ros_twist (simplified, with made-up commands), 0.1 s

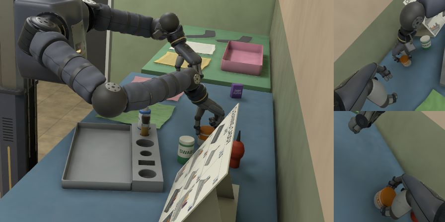R 603 -83 52, 0 0 -100, 84 54 0, 50, tips 15 13 124, 24 78 125, 6 79 125, -10 40 66, -21 40 59. L 505 54 171, 0 0 -100, -91 42 0, 41, tips 15 -18 124, 23 -75 125, 7 -75 126, -10 -40 66, -21 -39 60. Base. Camera 594 -1490 669, -9 92 -37, 99 13 9

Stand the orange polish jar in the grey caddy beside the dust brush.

right_twist: {linear: {x: 0.003, y: 0.000, z: 0.015}, angular: {x: 0.00, y: 0.00, z: 0.00}}
right_gripper: {position: 0.034}
right_thumb: {thumb_x: 0.000, thumb_y: 0.000, thumb_z: 0.000}
right_index: {index_x: 0.000, index_y: 0.000, index_z: 0.000}
right_middle: {middle_x: 0.000, middle_y: 0.000, middle_z: 0.000}
right_ring: {ring_x: 0.000, ring_y: 0.000, ring_z: 0.000}
right_little: {little_x: 0.000, little_y: 0.000, little_z: 0.000}
left_twist: {linear: {x: 0.000, y: 0.000, z: 0.000}, angular: {x: 0.00, y: 0.00, z: 0.00}}
left_gripper: {position: 0.041}
left_thumb: {thumb_x: 0.000, thumb_y: 0.000, thumb_z: 0.000}
left_index: {index_x: 0.000, index_y: 0.000, index_z: 0.000}
left_middle: {middle_x: 0.000, middle_y: 0.000, middle_z: 0.000}
left_ring: {ring_x: 0.000, ring_y: 0.000, ring_z: 0.000}
left_little: {little_x: 0.000, little_y: 0.000, little_z: 0.000}
cmd_vel: {linear: {x: 0.000, y: 0.000}, angular: {z: 0.00}}
